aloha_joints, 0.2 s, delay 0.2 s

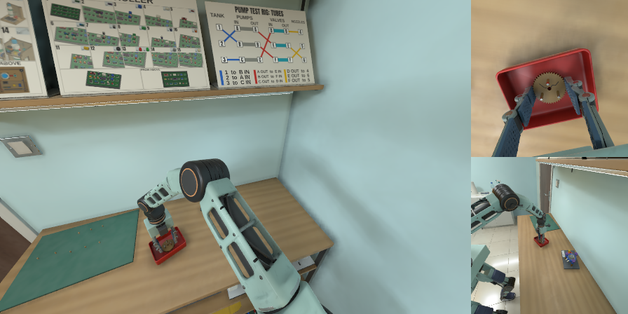R joints -32 61 22 77 -27 48 25, 447 425 807, 0 0 -100, 60 -80 0, 55. Torso joints 376. Base. Camera 10 130 1535, 85 -5 -52, -6 -100 0
[-0.557, 1.059, 0.390, 1.341, -0.463, 0.833, 0.435, 0.40, 0.376, 0.000, 0.000, 0.000]

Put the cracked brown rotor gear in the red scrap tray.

[-0.561, 1.061, 0.389, 1.334, -0.463, 0.840, 0.435, 0.50, 0.376, 0.000, 0.000, 0.000]
